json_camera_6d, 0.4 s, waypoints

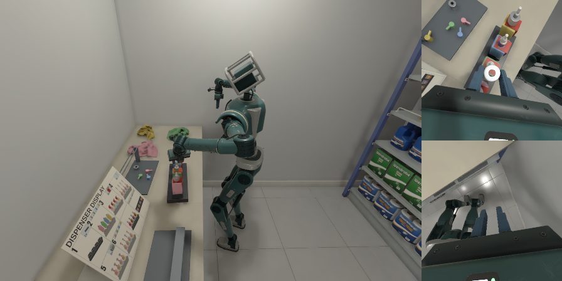R 59 -291 1712, -4 87 50, 21 -48 85, 22. L -187 115 1112, -23 49 84, 92 -17 35, 33. Base. Camera 883, 4 -87 -50
{"right": {"position": [0.059, -0.291, 1.712], "rotation": [-0.978, -0.138, 0.159, 0.206, -0.481, 0.852], "gripper": 0.022}, "left": {"position": [-0.187, 0.115, 1.112], "rotation": [-0.311, -0.856, 0.412, 0.923, -0.169, 0.345], "gripper": 0.033}, "base": [0.000, 0.000, 0.000]}

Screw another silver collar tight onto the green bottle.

{"right": {"position": [0.059, -0.291, 1.712], "rotation": [-0.978, -0.138, 0.159, 0.206, -0.481, 0.852], "gripper": 0.022}, "left": {"position": [-0.197, 0.111, 1.133], "rotation": [-0.318, -0.854, 0.412, 0.922, -0.176, 0.346], "gripper": 0.026}, "base": [0.000, 0.000, 0.000]}
